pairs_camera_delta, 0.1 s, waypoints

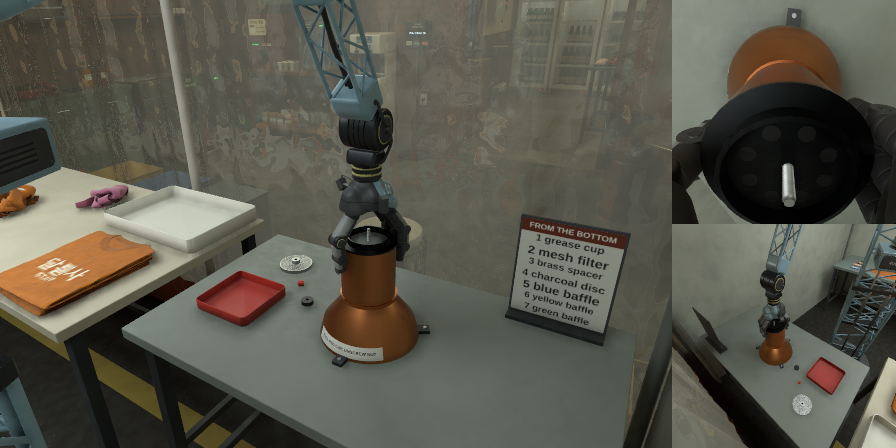R 69 66 1020, 4 90 43, 86 -25 45, 114, tips 0 -68 176, 30 62 178, 0 69 178, -30 62 178. Camera 693, -3 -91 -42

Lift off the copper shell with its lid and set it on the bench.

position x=-1 y=-43 z=-20 rotation rx=-0.2 ry=-0.2 rz=+0.2 grip=-15 thumb thumb_x=+0 thumb_y=+27 thumb_z=-1 index index_x=+0 index_y=-16 index_z=+0 middle middle_x=+0 middle_y=-18 middle_z=+1 ring ring_x=+0 ring_y=-16 ring_z=+0
